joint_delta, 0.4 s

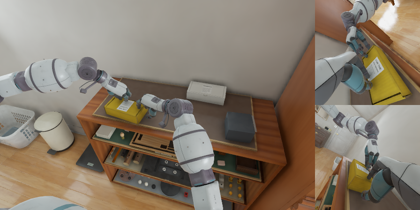R joints 63 38 -25 106 90 -58 -38, 734 -92 64, 20 48 -85, 32 79 52, 27, tips 21 26 153, 22 92 155, 9 55 93. L joints 112 43 -82 103 82 -54 -36, 776 45 87, 41 8 -91, -3 100 7, 2, tips 22 -41 153, 24 -72 155, 8 -54 93. Torso joints 390. Base. Camera 134 -401 715, 69 26 -68, 31 -95 -5

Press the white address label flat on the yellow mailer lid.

R502499494496495496500498t500500500i501494499m500500500 L498473498498473496532503i499492502m500500499 B500500500
